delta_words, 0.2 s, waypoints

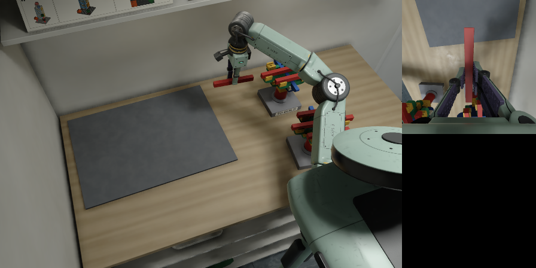R 139 990 971, -1 100 -1, -25 1 97, 15. Base. Camera 1250, 1 81 58, 100 -1 0

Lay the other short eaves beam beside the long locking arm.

R right 45 up 3 away 33 ccw 1 close 15 B500500500
